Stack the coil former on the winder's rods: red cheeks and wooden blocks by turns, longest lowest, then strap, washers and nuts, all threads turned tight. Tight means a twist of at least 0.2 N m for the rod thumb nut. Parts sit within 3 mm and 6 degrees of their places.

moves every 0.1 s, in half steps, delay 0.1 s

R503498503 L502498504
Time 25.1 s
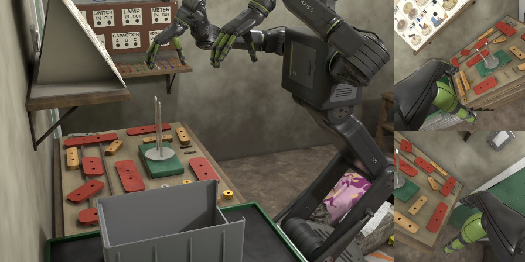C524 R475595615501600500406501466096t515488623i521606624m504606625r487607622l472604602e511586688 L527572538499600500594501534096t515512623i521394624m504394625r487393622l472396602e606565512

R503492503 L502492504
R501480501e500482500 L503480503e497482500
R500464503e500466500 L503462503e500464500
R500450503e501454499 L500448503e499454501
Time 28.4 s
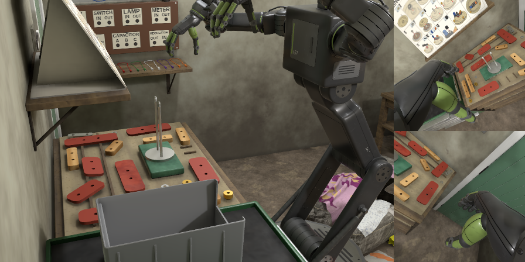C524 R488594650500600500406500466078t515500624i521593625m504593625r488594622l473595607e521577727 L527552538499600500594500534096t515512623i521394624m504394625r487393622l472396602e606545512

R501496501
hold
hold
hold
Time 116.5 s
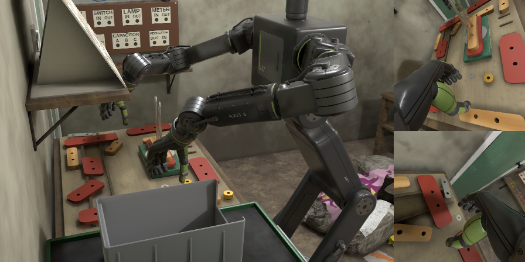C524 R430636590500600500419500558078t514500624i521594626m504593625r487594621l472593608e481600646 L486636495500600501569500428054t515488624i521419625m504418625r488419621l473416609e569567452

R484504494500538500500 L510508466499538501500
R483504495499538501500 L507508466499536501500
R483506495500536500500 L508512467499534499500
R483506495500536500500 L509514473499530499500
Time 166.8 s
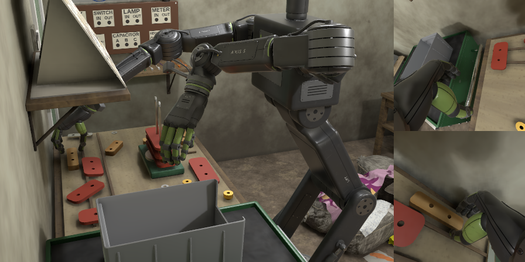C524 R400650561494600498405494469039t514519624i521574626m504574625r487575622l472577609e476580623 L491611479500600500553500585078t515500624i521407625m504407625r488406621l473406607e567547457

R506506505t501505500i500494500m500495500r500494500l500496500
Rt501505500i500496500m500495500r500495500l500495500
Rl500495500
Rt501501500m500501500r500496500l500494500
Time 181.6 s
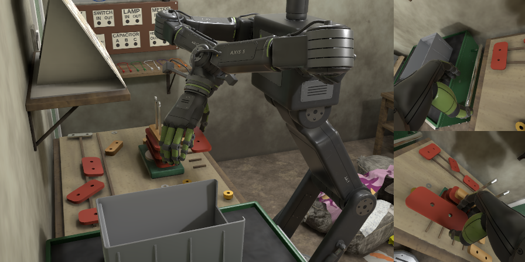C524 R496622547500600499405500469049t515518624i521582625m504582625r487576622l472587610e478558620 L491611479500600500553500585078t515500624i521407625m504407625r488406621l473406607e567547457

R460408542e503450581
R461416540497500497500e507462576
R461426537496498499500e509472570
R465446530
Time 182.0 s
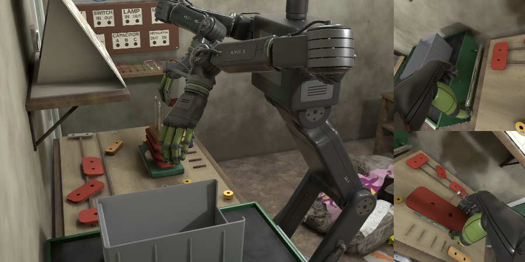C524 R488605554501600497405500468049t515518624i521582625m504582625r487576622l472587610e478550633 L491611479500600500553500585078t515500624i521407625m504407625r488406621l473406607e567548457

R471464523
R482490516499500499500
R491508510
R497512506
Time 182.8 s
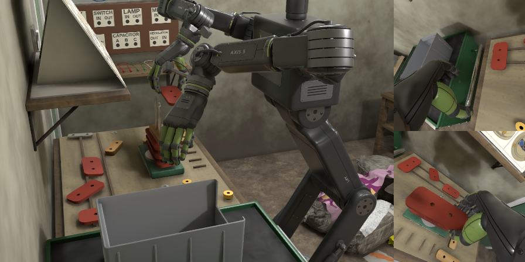C524 R481599560502600495405500467049t515518624i521582625m504582625r487576622l472587610e479550643 L491611479500600500553500585078t515500624i521407625m504407625r488406621l473406607e567548457

R474498498
R463500499497500500500
R460500496497500500500
R464502498497500500500
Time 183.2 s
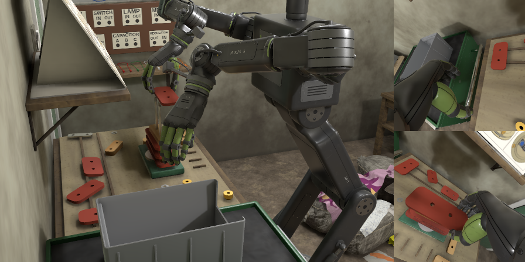C524 R474599559502600493406499467049t515518624i521582625m504582625r487576622l472587610e479552645 L491611479500600500553500585078t515500624i521407625m504407625r488406621l473406607e567548457

R476504500497500500500
R486502501
R494500500
R499502501
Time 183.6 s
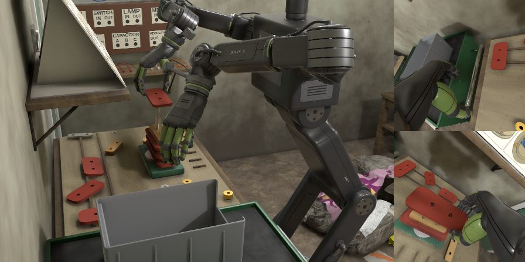C524 R470600558502600492406499467049t515518624i521582625m504582625r487576622l472587610e479553646 L491611479500600500553500585078t515500624i521407625m504407625r488406621l473406607e567548457

R501506501
R503510503
R503514503
R502518504
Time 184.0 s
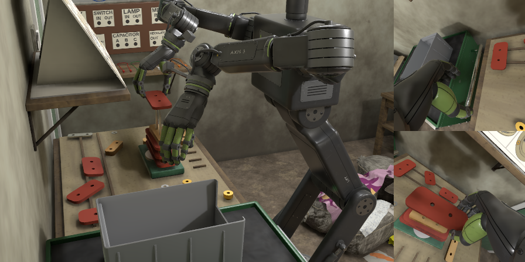C524 R470603558502600492406499467049t515518624i521582625m504582625r487576622l472587610e478554646 L491611479500600500553500585078t515500624i521407625m504407625r488406621l473406607e567548457

R500518503
R501510501
R503502503
hold
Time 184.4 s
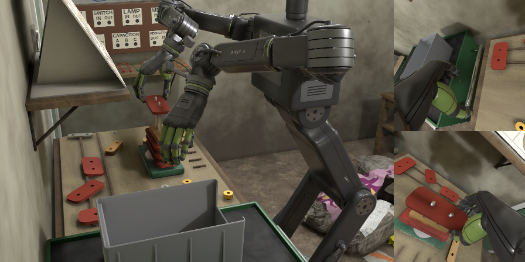C524 R470606558502600492406499467049t515518624i521582625m504582625r487576622l472587610e478557646 L491611479500600500553500585078t515500624i521407625m504407625r488406621l473406607e567548457

hold
R501506501
R501518501e499506499
R501530501e497512500
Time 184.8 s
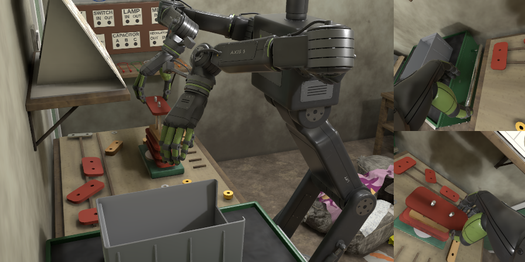C524 R470608558502600492405499467049t515518624i521582625m504582625r487576622l472587610e478557646 L491611479500600500553500585078t515500624i521407625m504407625r488406621l473406607e567548457

R501540501e496520499
R502552504
R502558504497500500500
R502552504
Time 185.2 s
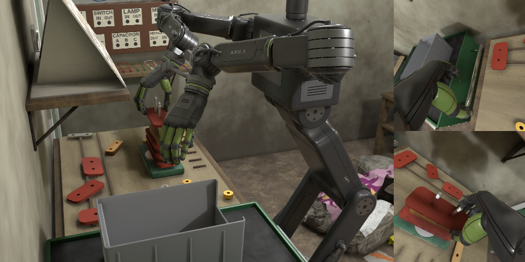C524 R470619558502600492406499467049t515518624i521582625m504582625r487576622l472587610e477563645 L491611479500600500553500585078t515500624i521407625m504407625r488406621l473406607e567548457

R501540501
R501526501
R501516501
R500508503
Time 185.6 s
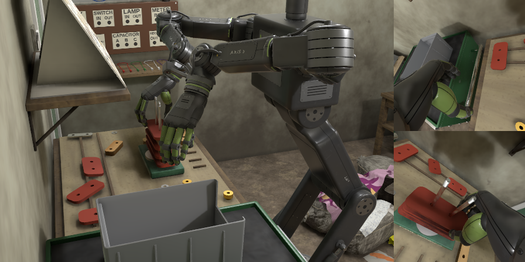C524 R470626558502600491406499467049t515518624i521582625m504582625r487576622l472587610e476568645 L491611479500600500553500585078t515500624i521407625m504407625r488406621l473406607e567548457

R500504503
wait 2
R503498503
hold
Rt503535490i499477496m500486498
Rt501512498i500492499m500495499r500499500
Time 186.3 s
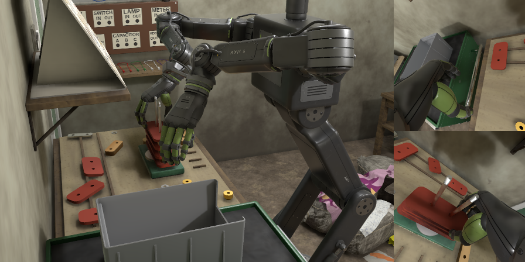C524 R470627558502600491405499467049t515518624i521582625m504582625r487576622l472587610e476568645 L491611479500600500553500585078t515500624i521407625m504407625r488406621l473406607e567548457

Rt500499500i500501500m500501500r500501500l500501500
Rt500497500i500503500m500503500r500504500
Rt500496500i500505500m500505500r500506500l500504499
Rt500487499i500510500m500510500r500511500l500507498
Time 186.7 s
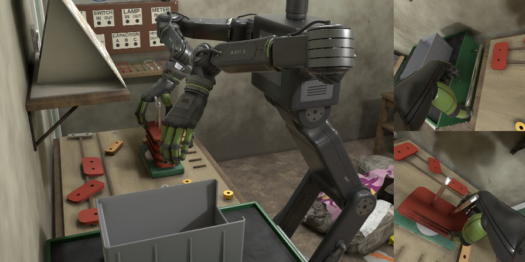C524 R470627558502600491405499467055t515514624i521585625m503584625r487578622l472588609e476568645 L491611479500600500553500585078t515500624i521407625m504407625r488406621l473406607e567548457

Rt500490500i500507500m501506500r500508500l500504499
Rt500495500i500501500m501500500l501499500
Ri500495500m500495500l501496501
Rt500502500m500496500
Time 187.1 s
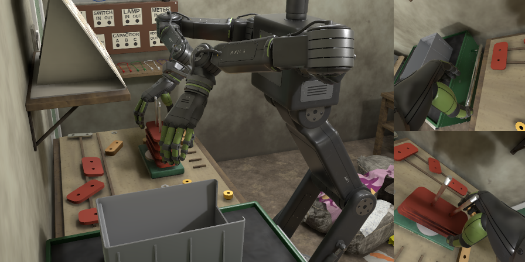C524 R470627558502600491405499467072t515504624i521592625m504591625r487587622l472592608e476568645 L491611479500600500553500585078t515500624i521407625m504407625r488406621l473406607e567548457

hold
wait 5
R502496504
R499480513
R497464524501500501500e505474524
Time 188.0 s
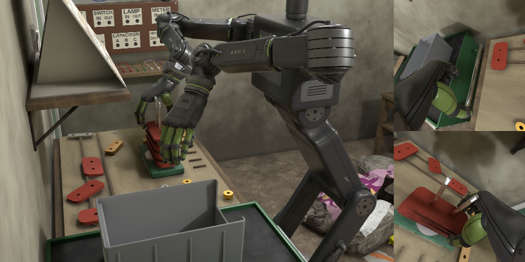C524 R470626558502600491405499467066t515506624i521587626m504587625r487587622l473589609e476568646 L491611479500600500553500585078t515500624i521407625m504407625r488406621l473406607e567548457

R499462537e509474532
R504472547503500500500e512480538
R507492563506502500500
R514514577507502501500
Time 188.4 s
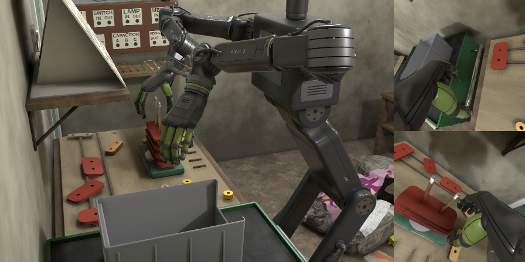C524 R469620565501600492405498468066t515506624i521587626m504587625r487587622l473589609e478563652 L491611479500600500553500585078t515500624i521407625m504407625r488406621l473406607e567548457

R518528584507502501500
R520536583507502501500
R516532566
R512524549506500500500
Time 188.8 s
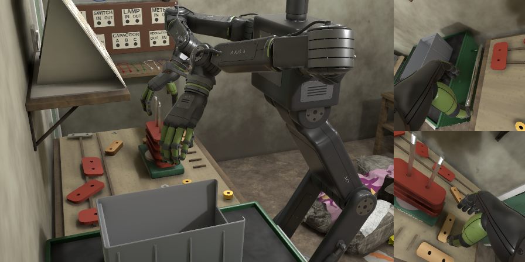C524 R473626584500600498405499469066t515506624i521587626m504587625r487587622l473589609e484568669 L491611479500600500553500585078t515500624i521407625m504407625r488406621l473406607e567548457

R508512526
hold
hold
hold
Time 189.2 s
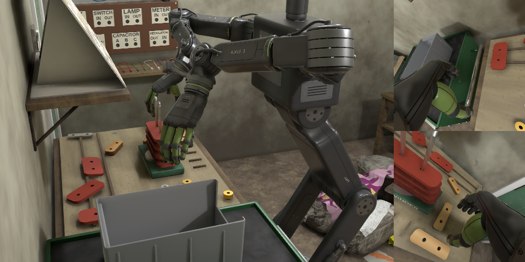C524 R474629589500600500405500469066t515506624i521587626m504587625r487587622l473589609e485568671 L491611479500600500553500585078t515500624i521407625m504407625r488406621l473406607e567548457

hold
hold
B500500495
B500500481
B499500463
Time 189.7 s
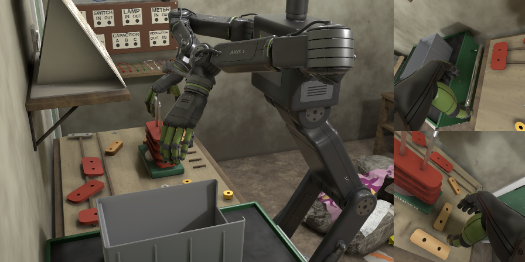C524 R474629589500600500405500470066t515506624i521587626m504587625r487587622l473589609e487568673 L490611480500600500554500584078t515500624i521407625m504407625r488406621l473406607e564548457

R500498503 B499501451
B499501450
B500500460
B500500479
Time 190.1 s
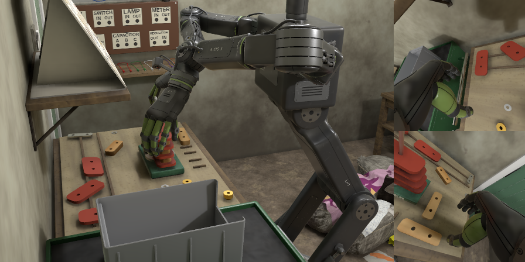C524 R476629604500600500401500483066t515506624i521587626m504587625r487587622l473589609e501568685 L477611493500600500565500576078t515500624i521407625m504407625r488406621l473406607e547548460

hold
hold
hold
hold
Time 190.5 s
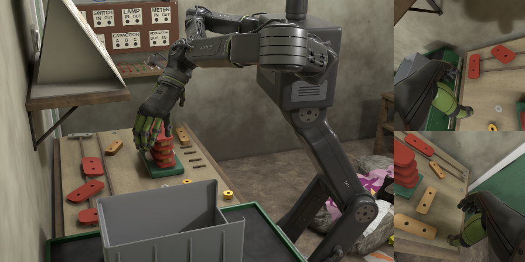C524 R477629606500600500401500485066t515506624i521587626m504587625r487587622l473589609e502568686 L475611495500600500566500575078t515500624i521407625m504407625r488406621l473406607e546548461

hold
R501504487494498500500t500502500i500498500m500498500r500498500l500498500 L497508497500494500500
R502512474490494499500t500505500i500496500m500495500r500496500l500495500 L491520492500486500500
R514528472489488498500t500505500i500496500m500495500r500496500 L485534487500478500500
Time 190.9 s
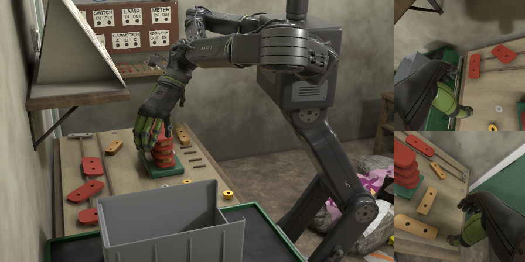C524 R477630604501600497401500484064t515507624i521586626m504586625r487586622l473587609e501570685 L475613495500600500564500577078t515500624i521407625m504407625r488406621l473406607e544549461

R529540477487486496500t500501500i501500500m500499500r500496500 L479544481500472500500
R539544481486490498500t500512499i500494499m500497499 L476550479499470499500
R543542485487494499500t500501500i500499500m500499500 L475552477497466500500
R532538491t501514498i500492499m500495499 L475550477499464501500e455518526
